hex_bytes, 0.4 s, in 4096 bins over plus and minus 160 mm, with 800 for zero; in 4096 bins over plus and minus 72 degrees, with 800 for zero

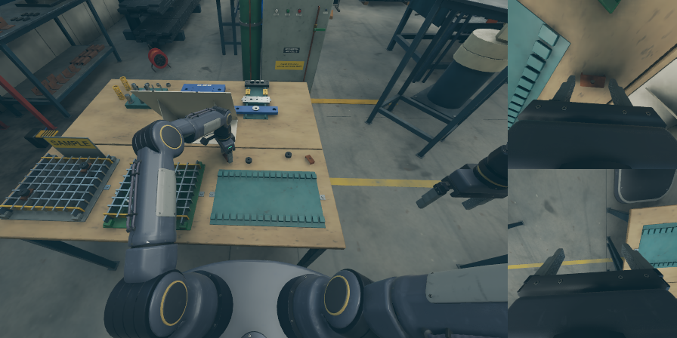R 496 464 233, 0 100 0, -100 0 3, 110. L -128 703 605, 0 100 0, -53 0 85, 64. Base. Camera 722, 0 80 60, 100 0 0

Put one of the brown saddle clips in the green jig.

8008008008008008000007F67FE858803804801C30800800800
